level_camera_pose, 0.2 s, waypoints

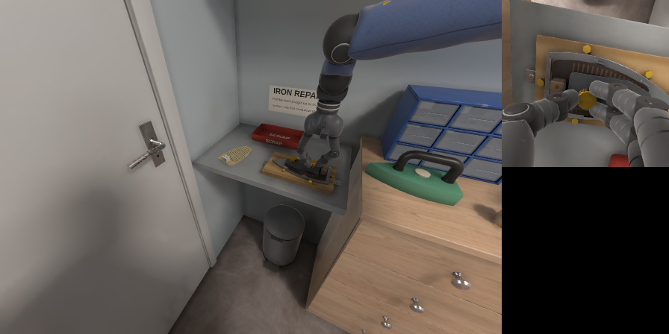R 218 372 511, 0 100 -1, -94 0 34, 12, tips 0 -19 176, 15 14 177, -15 16 178. Base. Camera 1302, 0 62 79, 100 0 0
R555593378500600499406500534012t500500500i500500500m500500500 B500500500

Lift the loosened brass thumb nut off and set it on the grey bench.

R555593379500600499400500491000t500520491i500486495m500486495
